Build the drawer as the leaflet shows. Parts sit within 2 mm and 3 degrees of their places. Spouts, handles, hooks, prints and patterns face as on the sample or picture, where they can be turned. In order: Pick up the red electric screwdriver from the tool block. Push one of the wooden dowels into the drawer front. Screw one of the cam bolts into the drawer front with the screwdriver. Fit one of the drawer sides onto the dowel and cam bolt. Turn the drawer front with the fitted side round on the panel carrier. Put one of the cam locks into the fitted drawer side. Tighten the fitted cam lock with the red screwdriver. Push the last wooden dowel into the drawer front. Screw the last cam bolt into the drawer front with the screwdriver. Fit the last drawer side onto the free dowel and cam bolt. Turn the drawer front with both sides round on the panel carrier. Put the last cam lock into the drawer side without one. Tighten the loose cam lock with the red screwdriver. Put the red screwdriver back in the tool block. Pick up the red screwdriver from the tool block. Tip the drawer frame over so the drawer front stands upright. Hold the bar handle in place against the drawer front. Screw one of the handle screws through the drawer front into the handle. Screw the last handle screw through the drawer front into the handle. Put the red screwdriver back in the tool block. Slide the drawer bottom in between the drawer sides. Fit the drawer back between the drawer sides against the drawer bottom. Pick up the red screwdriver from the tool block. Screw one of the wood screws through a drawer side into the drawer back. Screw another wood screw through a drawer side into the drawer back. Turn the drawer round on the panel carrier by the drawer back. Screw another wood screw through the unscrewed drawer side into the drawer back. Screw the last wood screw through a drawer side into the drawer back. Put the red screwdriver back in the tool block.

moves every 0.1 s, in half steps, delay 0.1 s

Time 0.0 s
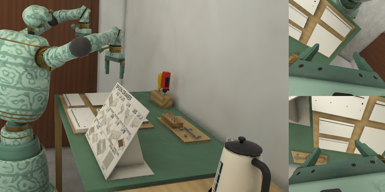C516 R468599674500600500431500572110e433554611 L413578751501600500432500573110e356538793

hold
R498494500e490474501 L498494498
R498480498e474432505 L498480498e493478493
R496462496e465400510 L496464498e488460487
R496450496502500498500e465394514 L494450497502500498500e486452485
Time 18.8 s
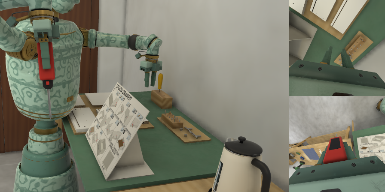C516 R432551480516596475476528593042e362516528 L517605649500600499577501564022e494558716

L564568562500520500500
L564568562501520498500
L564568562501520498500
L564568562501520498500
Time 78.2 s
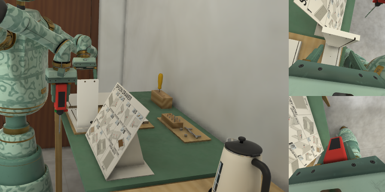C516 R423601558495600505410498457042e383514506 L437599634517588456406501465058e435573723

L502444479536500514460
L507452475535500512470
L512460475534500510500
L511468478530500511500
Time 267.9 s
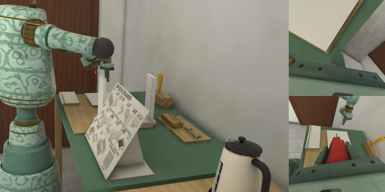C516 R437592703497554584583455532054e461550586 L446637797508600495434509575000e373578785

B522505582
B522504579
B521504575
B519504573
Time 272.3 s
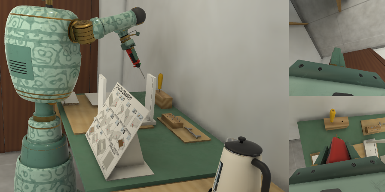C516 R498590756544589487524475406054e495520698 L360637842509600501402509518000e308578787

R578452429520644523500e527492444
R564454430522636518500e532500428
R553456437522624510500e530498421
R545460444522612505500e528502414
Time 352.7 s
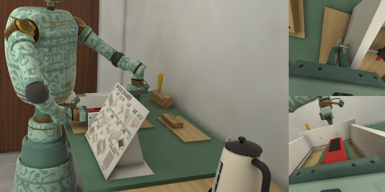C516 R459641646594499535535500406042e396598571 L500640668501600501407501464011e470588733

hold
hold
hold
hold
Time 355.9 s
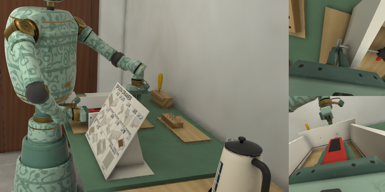C516 R460641646594499535535500406042e397598571 L501640669501600501407501464011e470588734

hold
hold
hold
hold
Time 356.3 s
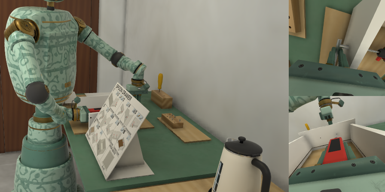C516 R460641646594499535535500406042e397598571 L501640669501600501407501464011e470588734

hold
hold
hold
hold
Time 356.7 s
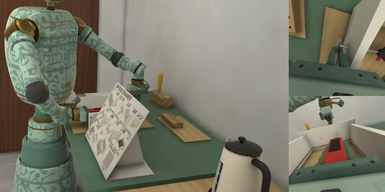C516 R460641646594499535535500406042e397598571 L501640669501600501407501464011e470588734

hold
hold
hold
hold
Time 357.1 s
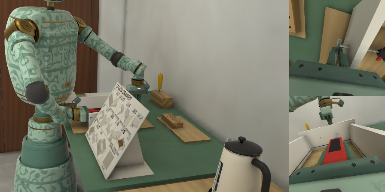C516 R460641646594499535535500406042e397598571 L501640669501600501407502464011e470588734

hold
hold
hold
hold
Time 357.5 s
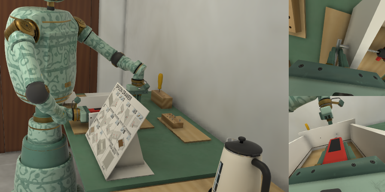C516 R460641646594499535535500406042e397598571 L501640669501600501407502464011e470588734

hold
hold
hold
hold
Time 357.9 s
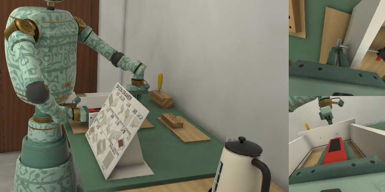C516 R460641646594499535535500406042e397598571 L501640669501600501407502464011e470588734

hold
hold
hold
hold
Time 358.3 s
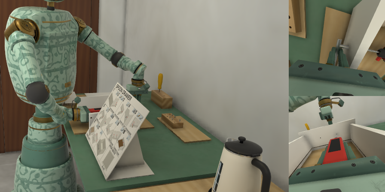C516 R460641646594499535535500406042e397598571 L501640669501600501407502464011e470588734

hold
R521492508 L479504488495506507500
R517490504 L486504492498504503500
R513492502 L492502497499502502500
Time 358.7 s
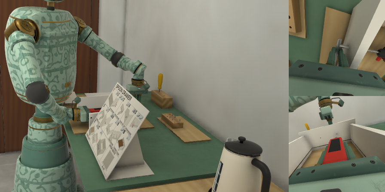C516 R460641646594500535535500406042e397598571 L501640669502600500407502463011e470588734

R510492500 L497502500500500500500
R509494501 L499502502
hold
hold
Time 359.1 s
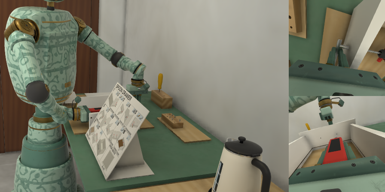C516 R460641646593500536536500407042e397597570 L501640669503600500407503463011e470588734

hold
L502502504
L507502505
L510500507
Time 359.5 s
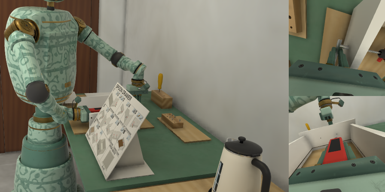C516 R461641646593500536536500407042e398597571 L502641669502600500407502463011e470588734

L510500507
R500496500 L507500505
L503498502
hold
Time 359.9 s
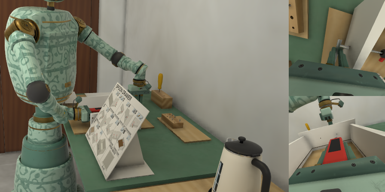C516 R461641646593500536536500407042e398597571 L503641670502600500407502463011e470587734

hold
hold
R501496498500500497500 L500498500500498500500
R504494498500498497500 L502498501500496500500
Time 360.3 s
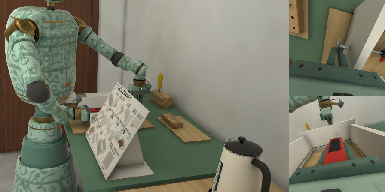C516 R461641646593500536536500407042e398597571 L503641670502600500407502463011e470587734

R504494498501498498500 L503498500502494501500
R504494498501498498500 L502498501503494500500
L502486501501496498500
R506494499501498498500 L502472501500498500500
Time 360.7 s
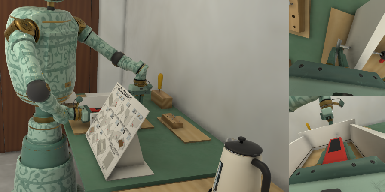C516 R462641646592501539539500408042e398595569 L504641670502600502409503460011e470587734

R506494499 L500456500
R506494499502498497500 L500446500
R506494499501498496500 L499442502
L499442502
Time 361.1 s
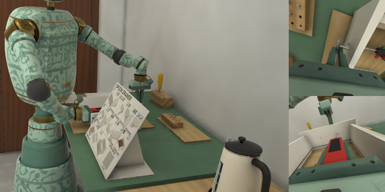C516 R462640645592501540540500408042e399594569 L504632670502600501409503459011e472583734

R504494501 L500450500
R504494501502500497500 L500462500
L500480500
L500492500
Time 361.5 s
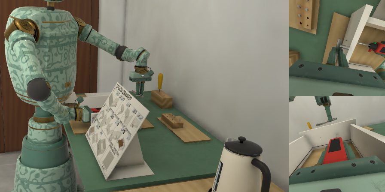C516 R462640645591502541541500409042e399594568 L504622670502600501409502459011e476577735

hold
hold
L500514503505498496500
L502532504513498492500
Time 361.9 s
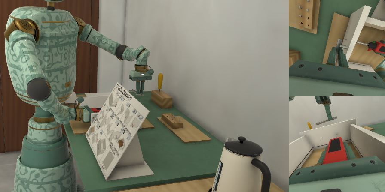C516 R463640645591502542542500409042e399593568 L504621670502600502409503459011e476577735

L503544502514498490500
L503550502510498493500
L502552501506498495500
L497550500
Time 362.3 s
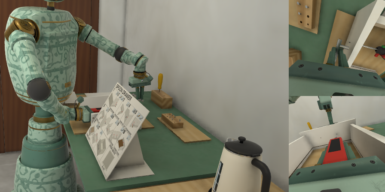C516 R463640645591502542542500409042e399593568 L505632671507599510410511458011e473582731

L496544499
L497536500
L500518500
hold
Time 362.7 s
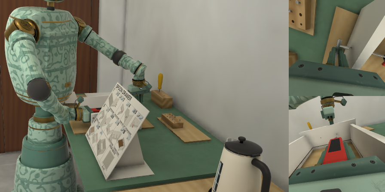C516 R463640645591502541541500409042e399594568 L505641670508599511410512458011e471585730

L500498500
hold
hold
hold
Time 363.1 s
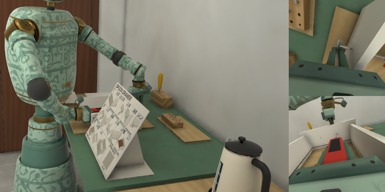C516 R463640645591502541542500409042e399594568 L505641670508599511410512458011e471585730

L497498500
L496498499
L494500498
hold
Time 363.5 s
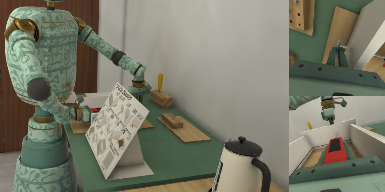C516 R463640645591502541541500409042e399594568 L504641670508599511410512458011e471585730

L496498499
L496498499
L496498499
L496498499499502502500
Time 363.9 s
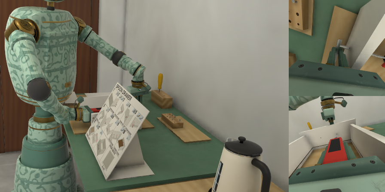C516 R463640645591502541541500409042e399594568 L504641670508599511410512458011e471586730

L494498498
R499498502500500500500 L499498502500500500500
hold
L500498500
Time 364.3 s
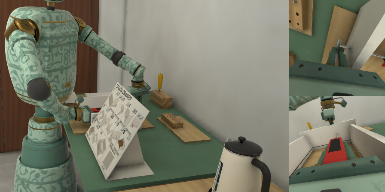C516 R463640645591502541541500409042e399593568 L504641670508599511410512458011e471586730

hold
hold
hold
R500498500 L497498500499500502500
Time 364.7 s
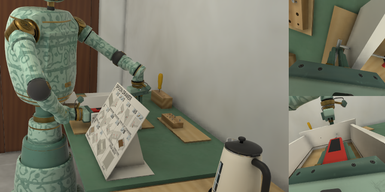C516 R463640645591502541541500409042e399594568 L504641670508599511410512458011e471586730

R502498501 L496498499
R503498502 L494498498500502503500
L492498497
R505498503 L491498496498502503500
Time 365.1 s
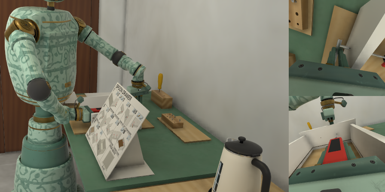C516 R463640645591502541541500409042e399594568 L503641670508599511410512458011e471586730

R508496503
hold
hold
hold
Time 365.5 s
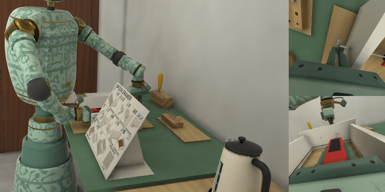C516 R463640645591502542542500409042e399594568 L503641670507599511410511458011e471586730

hold
hold
hold
hold
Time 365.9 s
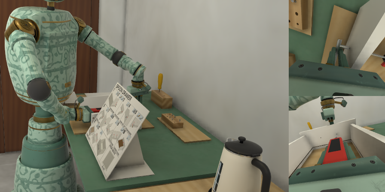C516 R463640645591502542542500409042e399594568 L503641670507599511410511458011e471586730

hold
hold
hold
L491498496
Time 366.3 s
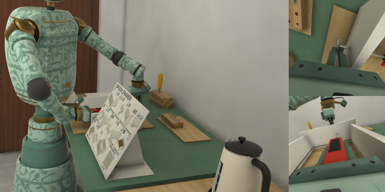C516 R463640645591502542542500409042e399594568 L503641670507599511410511458011e471586730

hold
hold
hold
hold
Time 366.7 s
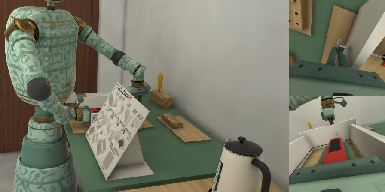C516 R463640645591502542542500409042e399594568 L503641670507599511410511458011e471586730

hold
hold
hold
hold
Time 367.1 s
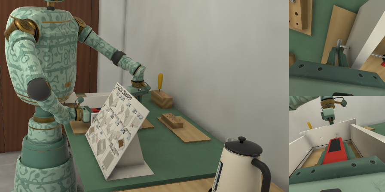C516 R463640645591502542542500409042e399594568 L503641670507599511410511458011e471586730

hold
hold
hold
hold
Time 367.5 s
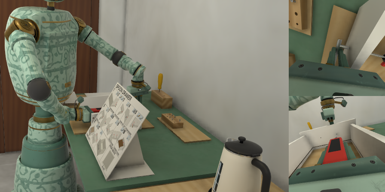C516 R463640645591502542542500409042e399594568 L503641670507599511410511458011e471586730

hold
hold
hold
hold
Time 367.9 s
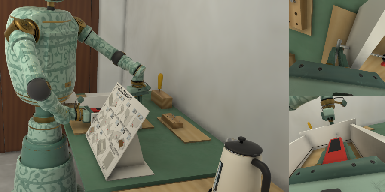C516 R463640645591502542542500409042e399594568 L503641670507599510410511458011e471586730

hold
hold
hold
hold
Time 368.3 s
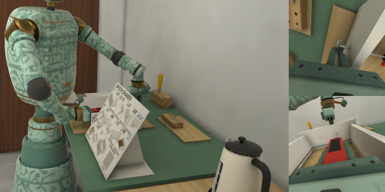C516 R463640645591502542542500409042e399594568 L503641670507599510410511458011e471586730

hold
hold
hold
hold
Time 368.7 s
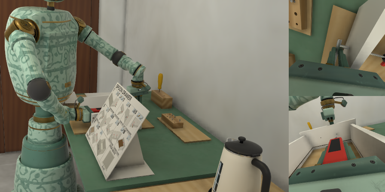C516 R463640645591502542542500409042e399594568 L503641670507599510410511458011e471586730

hold
hold
hold
hold
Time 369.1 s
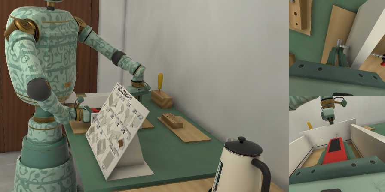C516 R463640645591502542542500409042e399594568 L503641670507599510410511458011e471586730

hold
hold
hold
hold
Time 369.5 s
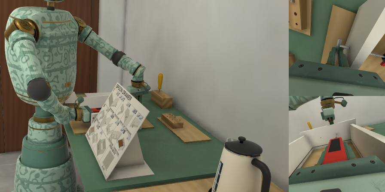C516 R463640645591502542542500409042e399594568 L503641670507599510410511458011e471586730

hold
hold
R508498503 L495498497499502504500
R509498504 L492498497
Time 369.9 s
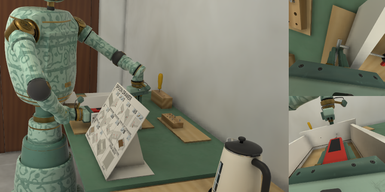C516 R463640645591502542542500409042e399594568 L503641670507599510410511458011e471586730

L491498496
R511496505 L491498496498502503500
R513496506 L489498495
L487498494
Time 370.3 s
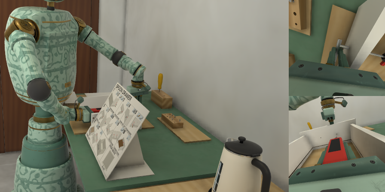C516 R463641645591501542542500409042e399594568 L503641670506599510410510459011e471586730

R514496505 L487498494497502505500
hold
hold
hold
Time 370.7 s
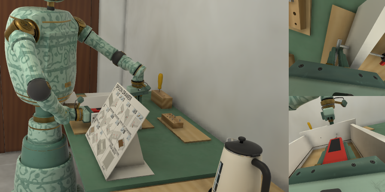C516 R463641645591501542542500409042e399594568 L503641670506599510410510458011e471586730

hold
hold
hold
hold
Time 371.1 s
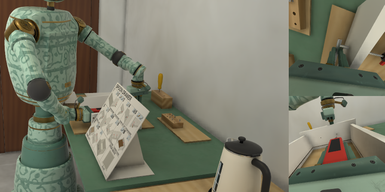C516 R463641645591502542542500409042e399594568 L502641670506599510410509458011e471586730

hold
hold
hold
hold
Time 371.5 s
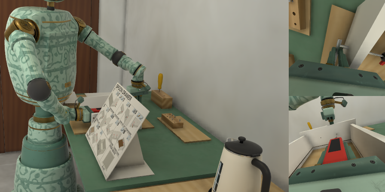C516 R463641645591502542542500409042e399594568 L502641669506599510409509459011e471586730

hold
hold
L489500495
R515496506 L486500492498502506500
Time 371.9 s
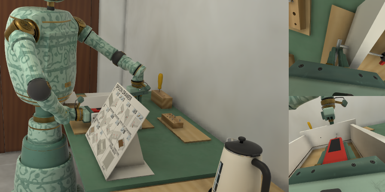C516 R463641645591502542542499409042e399594568 L502641669506599510409509459011e471586730

R517496507 L484500491
L481500492497504508500
R519496508 L480500490
R520496510 L478500489
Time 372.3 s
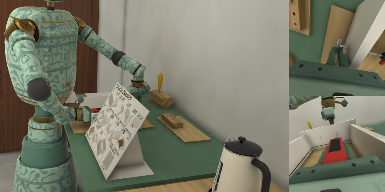C516 R463641645591501542542499409042e399594568 L502641669505599510409509459011e471586730

L477500488
hold
hold
R523496509
hold
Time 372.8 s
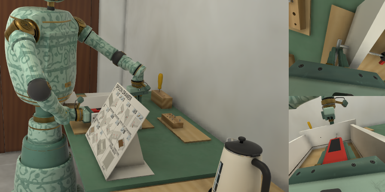C516 R463641645591501542542498409042e399594569 L502641669506599510409509459011e471586730

R525496510
hold
R526494511
hold
